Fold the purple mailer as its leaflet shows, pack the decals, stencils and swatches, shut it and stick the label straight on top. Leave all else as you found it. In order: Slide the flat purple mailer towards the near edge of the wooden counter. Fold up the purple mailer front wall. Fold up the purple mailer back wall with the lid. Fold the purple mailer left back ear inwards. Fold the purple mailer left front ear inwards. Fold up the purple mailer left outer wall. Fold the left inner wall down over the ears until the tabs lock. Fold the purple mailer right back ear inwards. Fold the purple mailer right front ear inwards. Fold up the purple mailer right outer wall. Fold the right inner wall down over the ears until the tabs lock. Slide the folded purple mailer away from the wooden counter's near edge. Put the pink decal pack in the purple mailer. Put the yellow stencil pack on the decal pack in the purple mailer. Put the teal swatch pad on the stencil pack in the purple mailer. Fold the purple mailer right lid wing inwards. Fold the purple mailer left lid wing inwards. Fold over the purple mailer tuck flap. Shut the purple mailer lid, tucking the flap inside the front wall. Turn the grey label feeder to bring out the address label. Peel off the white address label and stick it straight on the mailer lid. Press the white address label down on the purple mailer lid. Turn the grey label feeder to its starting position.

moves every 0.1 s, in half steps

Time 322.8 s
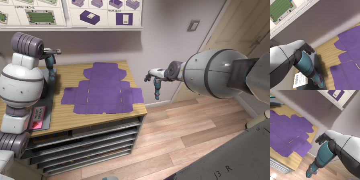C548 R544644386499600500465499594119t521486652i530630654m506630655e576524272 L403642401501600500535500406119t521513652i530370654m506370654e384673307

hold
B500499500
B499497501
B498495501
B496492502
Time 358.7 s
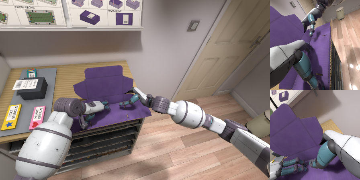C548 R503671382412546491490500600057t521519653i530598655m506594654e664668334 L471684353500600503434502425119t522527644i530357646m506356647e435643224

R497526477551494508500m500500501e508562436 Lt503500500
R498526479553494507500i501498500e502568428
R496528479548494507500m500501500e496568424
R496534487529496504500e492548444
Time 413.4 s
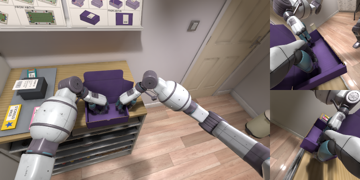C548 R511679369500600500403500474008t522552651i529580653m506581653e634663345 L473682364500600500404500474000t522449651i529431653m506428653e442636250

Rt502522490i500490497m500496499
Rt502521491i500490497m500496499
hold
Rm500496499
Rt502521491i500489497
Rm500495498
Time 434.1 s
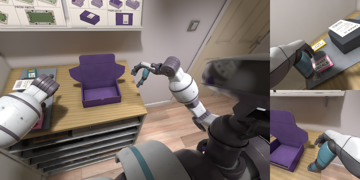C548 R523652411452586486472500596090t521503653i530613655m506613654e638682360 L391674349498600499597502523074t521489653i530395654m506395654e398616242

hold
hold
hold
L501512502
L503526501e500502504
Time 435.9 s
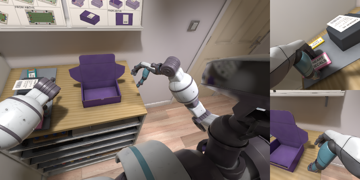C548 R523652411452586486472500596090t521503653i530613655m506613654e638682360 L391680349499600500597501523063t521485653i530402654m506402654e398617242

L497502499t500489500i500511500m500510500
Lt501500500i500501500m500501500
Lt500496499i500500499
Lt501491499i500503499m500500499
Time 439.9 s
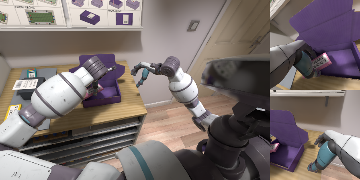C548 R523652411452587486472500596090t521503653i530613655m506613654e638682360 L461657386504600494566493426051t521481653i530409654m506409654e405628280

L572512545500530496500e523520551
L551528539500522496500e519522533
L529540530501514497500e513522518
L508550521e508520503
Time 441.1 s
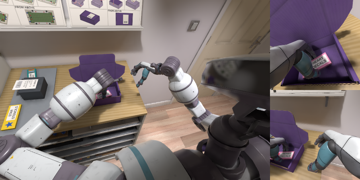C548 R523652411452586486472500596090t521503653i530613655m506613654e638682360 L470681395505600493554491417051t521481653i530410654m506409654e411640285

L499506498
hold
hold
Lt500491499i500505499m500503499
Lt500497500i500502500m500501500
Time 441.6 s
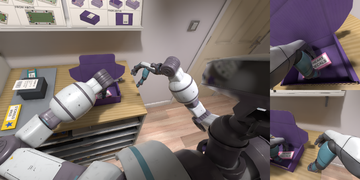C548 R523652411452586486472500596090t521503653i530613655m506613654e638682360 L470681395505600493555492417051t521481653i530410654m506409654e411640285

Lt500501500i500499500m500499500
hold
Li500498500m500499500
Lt501500500m500498500
Lt500502500i500496500m500497500
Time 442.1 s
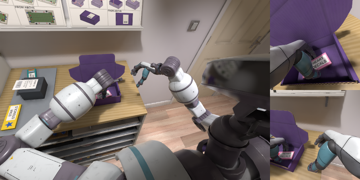C548 R523652411452586486472500596090t521503653i530613655m506613654e638682360 L470681395505600493555492417055t521483654i530409654m506408654e411640285

Lt500505500i500491501m500492500
Lt500503500i500489501m500491500
Lt500499500i500489501m500492501
Li500490500m500495500
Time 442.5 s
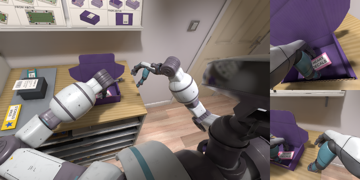C548 R523652411452586486472500596090t521503653i530613655m506613654e638682360 L470681395505600493554492416065t521486654i530402654m506399654e411640285

Li500491500
Lm500498500
Lt500499500m500500501
Lm500501501
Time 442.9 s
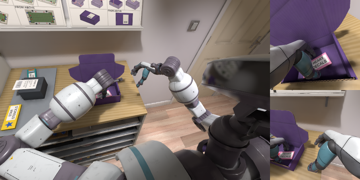C548 R523652411452586486472500596090t521503653i530613655m506613654e638682360 L470681395504600494554492416066t521484654i530398654m506397654e411640285

hold
Li500497501m500501501
L499502498t500503499i500495500m500498500
L499480498t500505500i500493500m500496500e496486506
L500452500m500496500e493476513
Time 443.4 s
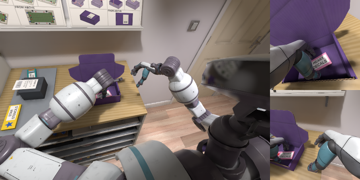C548 R523652411452586486472500596090t521503653i530613655m506613654e638682360 L470679395505600493554492417072t521486653i530392655m506396655e411639285

L501430497i500501500m500498500e492472515
L501426488i500504500m500500499e491472509
L486428476500494500500i500504500m500501500
L466442463500486500500m500501500
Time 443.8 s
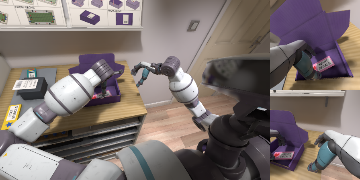C548 R523652411452586486472500596090t521503653i530613655m506613654e638681360 L469664393505600493556492418074t521489654i530394655m506395654e408633286

L441464454499480503500
L421480450499474503500
L411486448499470503500e472468431
L411488448499470503500e474464430
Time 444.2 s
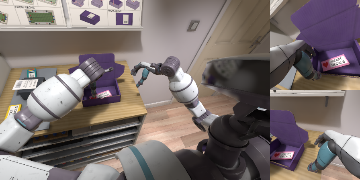C548 R523652411452586486472500596090t521503653i530613655m506613654e638682360 L453658382504600494571493429074t521489654i530395655m506395655e403627274

L412486450500470504500e478466433
L412488450500470504500e483468435
L410490454501470502500e487468437
L407490457501470502500e488468441
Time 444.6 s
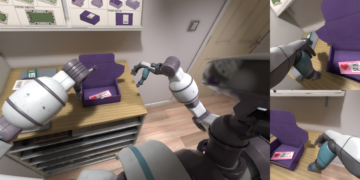C548 R523652411452586486472500596090t521503653i530613655m506613654e638681360 L436655373504600496583495445074t521489654i530395655m506395655e399619259

L406494460500468504500e490470449
L405490462500468504500
L404494465500470504500
L403494468500470504500
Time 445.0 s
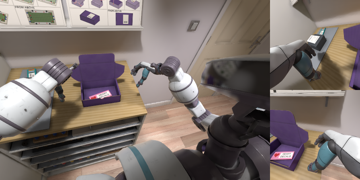C548 R523652411452586486472500596090t521503653i530613655m506613654e638682361 L413654363502600498595497469074t521489654i530395655m506395655e397613248

L404496470500468504500
L402496471502468504500
L402496473502470504500
L402494473500470504500e498482483
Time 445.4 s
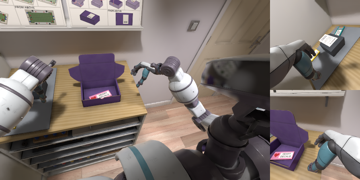C548 R523652411452586486472500596090t521503653i530613655m506613654e638682361 L394653358501600499599499489074t521489654i530395655m506395655e397609242

L402496473500470504500e499484489
L401496471500468504500
L405500471500470504500
L413506474500472504500
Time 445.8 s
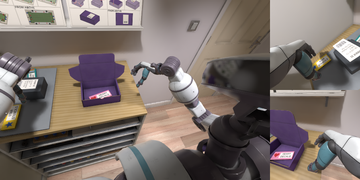C548 R523652411452586486472500596090t521503653i530613655m506613654e638682360 L372652352500600499599500513074t521489654i530395655m506395655e397607240

L433522482500478504500
L456544488502486504500
L479566495
L493576499499498503500
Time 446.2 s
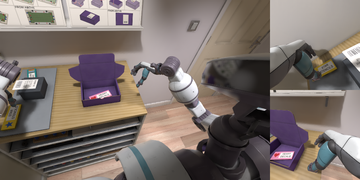C548 R523652411452586486472500596090t521503653i530613655m506613654e638682360 L359661348499600499596502527074t521489654i530395655m506395655e397609240

L500576500
L503564501e502510499
L502538499
L500510500
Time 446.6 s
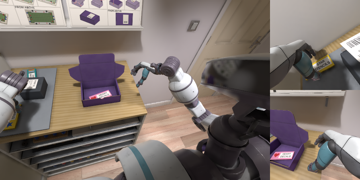C548 R523652411452586486472500596090t521503653i530613655m506613654e638682360 L359674348498600499596503527074t521489654i530395655m506395655e397612241

hold
hold
hold
hold
L500514500
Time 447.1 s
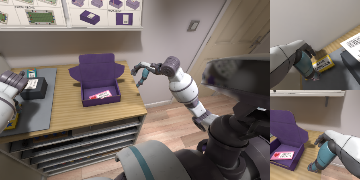C548 R523652411452586486472500596090t521503653i530613655m506613654e638682360 L359674348498600499596503527074t521489654i530395655m506395655e397612241

L500526500500502500500
L500528500
L500524500
L500522500
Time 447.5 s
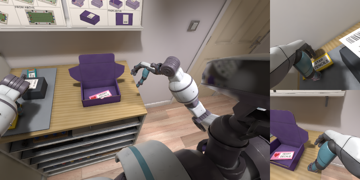C548 R523652411452586486472500596090t521503653i530613655m506613654e638682360 L359679348498600499596503526074t521489654i530395655m506395655e398613241

L500520500
Lt501500500
L502514499
L500514500
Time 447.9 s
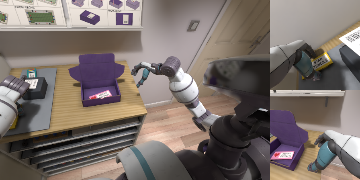C548 R524652411452586486472500596090t521503653i530613655m506613654e638682360 L359681348499600500596501526073t521488653i530395655m506395655e398614241

hold
L500512500t501499500i500502500m500502500
L500508500t501495500i500505500m500505500
L500504500t500492500i500508500m500508500
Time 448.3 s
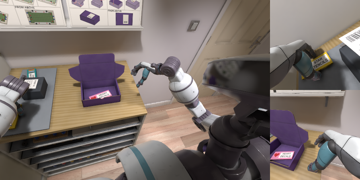C548 R523652411452586486472500596090t521503653i530613655m506613654e638682360 L359681348499600500596501526071t521488653i530397655m506397655e398614240

Lt500488500i500510500m500510500
Li500511500m500511500
L497504499499500503500t501488500i500511500m500511500
L497504499t501494500i500505500m500501500
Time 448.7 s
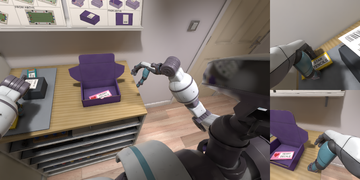C548 R523652411452586486472500596090t521503653i530613655m506613654e638682360 L359680348499600500597501526055t521484654i530409655m506409655e398614241

Lt501496499i500500499m500500499
Lt501490499i500502499m500501499
L499502498t501486499i500505499m500503499
hold
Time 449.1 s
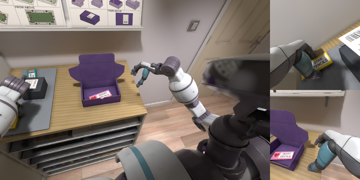C548 R523652411452586486472500596090t521503653i530613655m506613654e638682360 L359680348498600500597502526054t521483653i530409654m506409654e398614240

L497502499t501486499i500508499m500505499
Li500509499
hold
Lm500505499
L500500500
L500488500
L500472500
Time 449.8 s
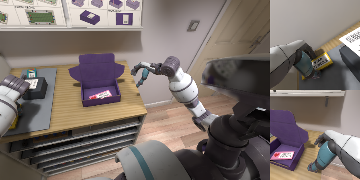C548 R523652411452586486472500596090t521503653i530613655m506613654e638682360 L359680348498600499597502526053t521483653i530410655m506410655e398613240

L500450500
L500434500
L500426500
L500422500
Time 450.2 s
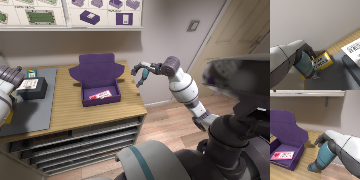C548 R523652411452586486472500596090t521503653i530613655m506613654e638682360 L359666348498600499597502526053t521483653i530410655m506410655e397610240

L500418500
L500422500e496478502
L500452500
L500484500
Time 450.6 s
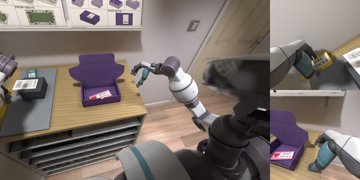C548 R523652411452586486472500596090t521503653i530613655m506613654e638682360 L359651348497600499596503526053t521483653i530410655m506410655e397606240

hold
hold
hold
hold
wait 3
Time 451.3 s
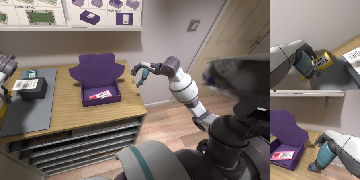C548 R523652411452586486472500596090t521503653i530613655m506613654e638682360 L359651348498600499596503526053t521483653i530410655m506410655e397606240

L545502513500512500500t500486498
L587504526499522498500
L605504530498526496500
L605502530498528496500
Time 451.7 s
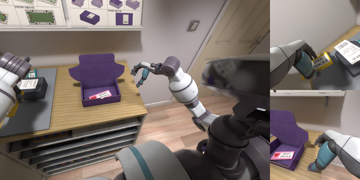C548 R523652411452586486472500596090t521503653i530613655m506613654e638682360 L374652352498600499599502513053t521483653i530410655m506410655e397608241

L602504529498528496500
L600506530500526496500e500510518
L602506529500526496500e501512524
L602504529498526496500e502518530
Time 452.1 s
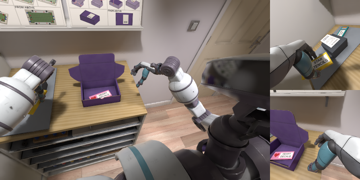C548 R523652411452586486472500596090t521503653i530613655m506613654e638682360 L396653359500600499600500493053t521483653i530410655m506410655e397610245

L601504532498528496500
L600504535498528496500
L598506534497528495500
L596506535499530494500
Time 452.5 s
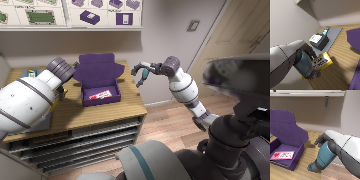C548 R523652411452586486472500596090t521503653i530613655m506613654e638681360 L415654364501600498597499475053t521483653i530410655m506410655e398617254

L595506538500532496500e508526547
L592506541498532496500e509522554
L591506544498532496500e512524559
L589508547500534496500e515528557
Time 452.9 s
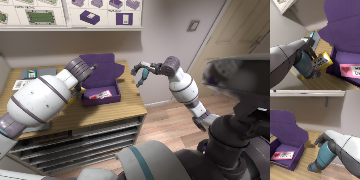C548 R523652411452586486472500596090t521503653i530613655m506613654e638681360 L438655374502600496586496450053t521483653i530410655m506410655e400622266

L587510548500536496500e518528558
L585506549500536496500e519522560
L585506549499536494500e521520561
L583508550500534496500e523520560
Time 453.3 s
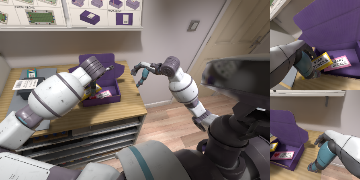C548 R523652411452587486472500596090t521503653i530613655m506613654e638682360 L455657383504600494572493431053t521483653i530410655m506410655e404628279

L573514548500530496500
L557524543500526496500
L529536535501516497500
L504550525
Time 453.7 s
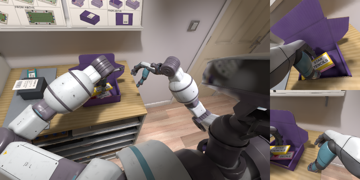C548 R523652411452586486472500596090t521503653i530613655m506613654e638681360 L470662394504600492555491417053t521483653i530410655m506410655e409632289

L496556513
L496554504e503516487
L498546501e500512487
L499540498e501512488
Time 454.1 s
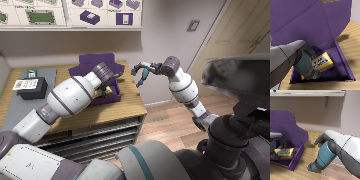C548 R523652411452586486472500596090t521503653i530613655m506613654e638682360 L470673396505600492554491417053t521483653i530410655m506410655e410636287

L499532498500500500500
L497524499
L500514500
hold
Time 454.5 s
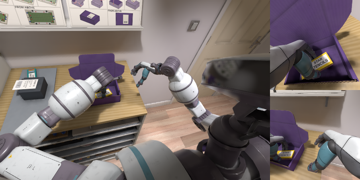C548 R523652411452586486472500596090t521503653i530613655m506613654e638682360 L469678396505600493554491417053t520483653i530410655m506410654e411638286

hold
hold
Lt500493500i500504500m500502500
Lt500499500i500500501m500501500
Lt500501500i500499500m500499500
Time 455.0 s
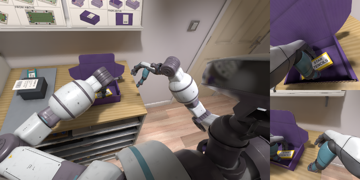C548 R523652411452586486472500596090t521503653i530613655m506613654e638682360 L469678396505600493554492417054t520484653i530410655m506410655e411638286

hold
Lt500501500i500499499m500499500
Li500499500m500498500
Lt500504500i500495500m500495500
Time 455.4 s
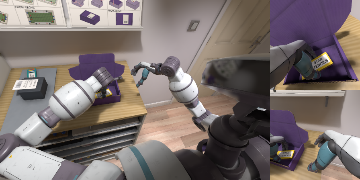C548 R523652411452586486472500596090t521503653i530613655m506613654e638682360 L470679396505600492554491417057t520486653i530408655m506408655e411638286

Lt501502500i500492500m500493500
Lt501500500i500494500
Lt501497500m500497500
Lt500496500
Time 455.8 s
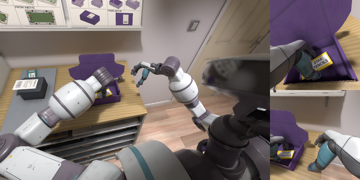C548 R523652411452586486472500596090t521503653i530613655m506613654e638682360 L470678396505600492554491417065t521486653i530401655m506401655e411638286

Lt500497500
Lt500498500
hold
hold
L499470498t500503500i500496500m500496500
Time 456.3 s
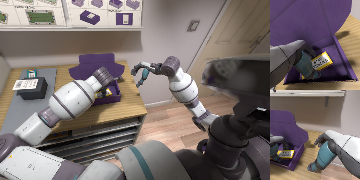C548 R523652411452586486472500596090t521503653i530613655m506613654e638682360 L470678396505600492554491417063t521484653i530401655m505401655e411638286

L500440496
L502422486
L496422475e486464498
L466440463501496502500e474460466
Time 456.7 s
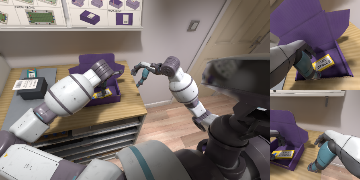C548 R523652411452586486472500596090t521503653i530613655m506613654e638682360 L469664393505600493554491417069t521487653i530398655m505397655e409633287

L434464453501494502500e466462432
L414482445500492500500e463462409
L407484444503490501500e466456401
L405484445503490501500
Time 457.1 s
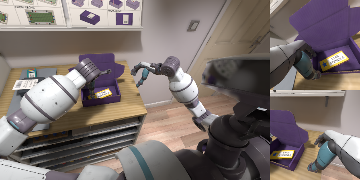C548 R523652411452586486472500596090t521503653i530613655m506613654e638682360 L452658382504600495560494420069t521487653i530397655m505397655e401624269

L406486446501492502500
L405486449502490504500
L402488455502488504500
L400486465504488503500
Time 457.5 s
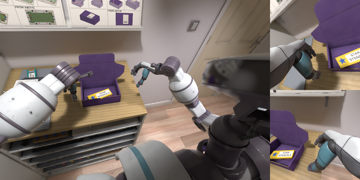C548 R523652411451586486472500596090t521503653i530613655m506613654e638682360 L431655371502600496565496425069t521487653i530397655m505397655e397613248

L399488472504486503500
L396490480504484504500
L394492488504482504500
L395492501504482504500
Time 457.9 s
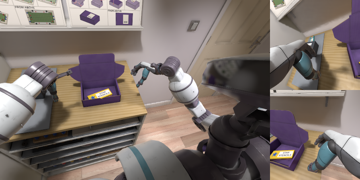C548 R523652411452586486472500596090t521503653i530613655m506613654e638682360 L408653367500600499574499433069t521487653i530397655m505397655e397605236

L400492514503484505500e498492501
L408494530502484504500
L414494547502484504500
L420498564502486504500
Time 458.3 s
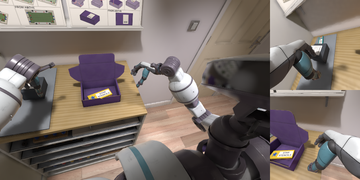C548 R523652411452586486472500596090t521503653i530613655m506613654e638682360 L388651373499600501581502442069t521487653i530397655m505397655e397607241

L425498578501488502500
L428498585501488502500
L431500586501488502500e510530600
L434500587502488504500e513522603
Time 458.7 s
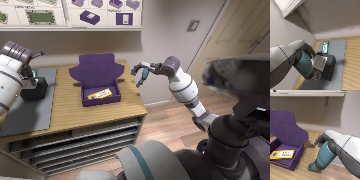C548 R523652411452587486472500596090t521503653i530613655m506613654e638682360 L371651390499600501587501450069t521487653i530397655m505397655e398615261

L435498589502488504500e518516607
L438500591500488504500
L440502590500488504500
L446512585502486504500
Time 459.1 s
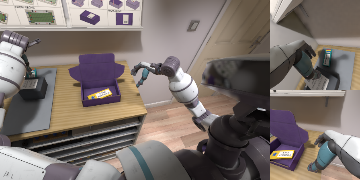C548 R523652411452587486472500596090t521503653i530613655m506613654e638682360 L357651409499600500591501458069t521487653i530397655m505397655e403618285

L454524574502482504500
L471548555502478504500
L487566536502472504500e530514561
L495566521500468504500
